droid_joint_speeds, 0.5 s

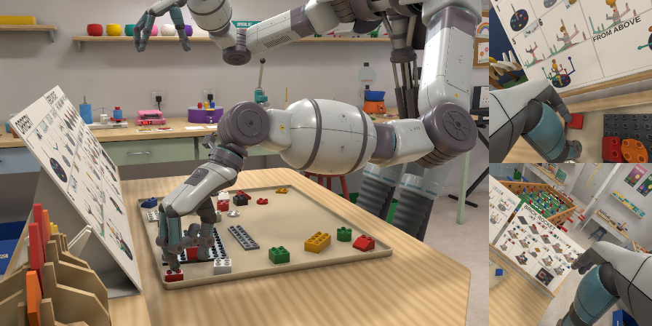R joints 66 56 -34 120 55 -94 43, 650 -300 428, 0 0 -100, 100 0 0, 119, tips 21 -14 152, 30 130 154, 6 130 155. L joints 42 28 -18 77 16 -67 30, 821 393 46, 0 0 -100, -95 -31 0, 23, tips 21 -28 153, 22 -89 155, 9 -54 92. Torso joints 544. Camera 1064 1140 390, -42 -88 -22, -90 43 -1

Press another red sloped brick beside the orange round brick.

[0.00, 0.00, 0.00, 0.00, 0.00, 0.00, 0.00, 0.00, 0.000, 0.000, 0.000, 0.000, 0.000, 0.000, 0.000, 0.000, 0.000, -0.10, 0.01, 0.01, 0.16, -0.03, -0.07, 0.06, 0.80, 0.000, 0.000, 0.000, 0.000, 0.000, 0.000, 0.000, 0.000, 0.000, 0.000]
